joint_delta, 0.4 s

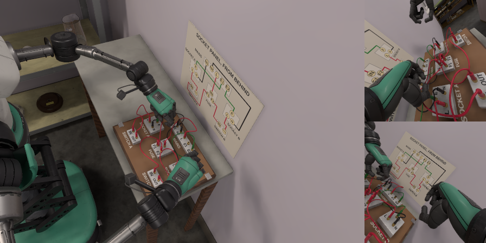R joints 145 100 -122 108 115 -31 -29, 565 -391 171, 53 24 -81, 74 34 58, 5, tips 17 32 106, 18 62 108, 6 44 75, -10 40 66, -21 39 59. L joints 96 11 -77 73 85 -49 -12, 596 -160 82, 13 -18 -97, -33 92 -22, 4, tips 16 -34 105, 18 -62 108, 6 -44 74, -10 -41 66, -21 -39 59. Torso joints 152. Base. Camera 312 -644 900, 35 46 -82, 87 -48 10

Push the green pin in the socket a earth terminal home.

R501494498493506501497499t500500500i500500500m500501500r500500500l499500500 L480500495493497519487504t504505504i500500500m500500500r500501500l500500500 T499 B500500500
